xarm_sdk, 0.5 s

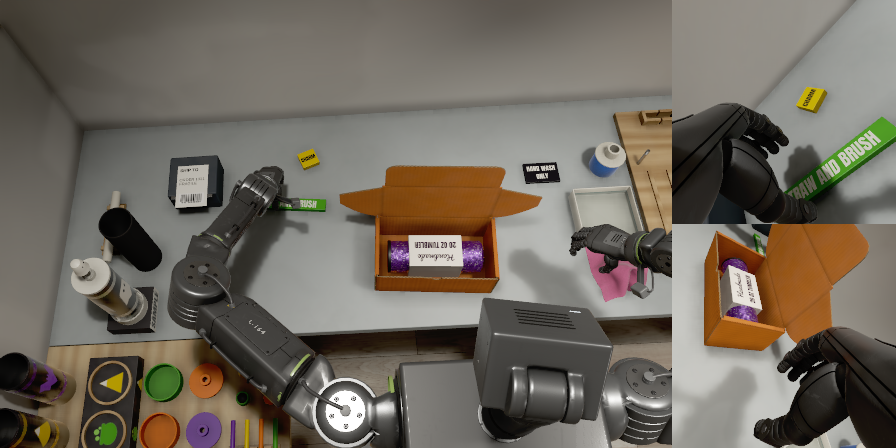R 372 -280 992, 0 0 -100, 70 71 0, 48, tips 12 9 105, 18 70 106, 3 70 105, -11 71 102, -23 72 92. L 619 356 883, 0 0 -100, -100 10 0, 57, tips 13 -5 105, 17 -74 106, 3 -74 105, -11 -75 102, -23 -77 91. Base. Camera -39 188 2113, 42 3 -91, -4 -100 -5
right.set_servo_cartesian([371.7, -279.7, 991.9, 179.9, 0.0, 135.4])
right.set_gripper_position(509)
right.move_thumb(12.1, 9.2, 104.6)
right.move_index(17.9, 70.0, 105.6)
right.move_middle(3.2, 70.0, 105.2)
right.move_ring(-11.0, 70.7, 101.8)
right.move_little(-22.9, 72.4, 91.8)
left.set_servo_cartesian([618.9, 356.2, 883.4, -180.0, 0.2, -95.5])
left.set_gripper_position(605)
left.move_thumb(12.6, -4.5, 104.6)
left.move_index(17.2, -74.4, 105.6)
left.move_middle(3.3, -74.5, 105.3)
left.move_ring(-10.6, -75.2, 102.5)
left.move_little(-23.5, -76.6, 91.2)
base.move(0.0, 0.0, 0.0)

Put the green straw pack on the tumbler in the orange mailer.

right.set_servo_cartesian([371.8, -279.6, 991.9, 179.9, 0.1, 135.5])
right.set_gripper_position(505)
right.move_thumb(12.2, 9.2, 104.6)
right.move_index(17.7, 69.9, 105.6)
right.move_middle(3.2, 69.6, 105.4)
right.move_ring(-11.0, 70.8, 101.8)
right.move_little(-23.3, 72.2, 92.0)
left.set_servo_cartesian([637.3, 343.3, 815.9, -180.0, 0.3, -95.5])
left.set_gripper_position(603)
left.move_thumb(12.6, -4.4, 104.6)
left.move_index(17.2, -74.6, 105.6)
left.move_middle(3.3, -74.0, 105.8)
left.move_ring(-10.7, -75.7, 102.5)
left.move_little(-23.5, -76.7, 91.4)
base.move(0.1, 0.0, 0.0)
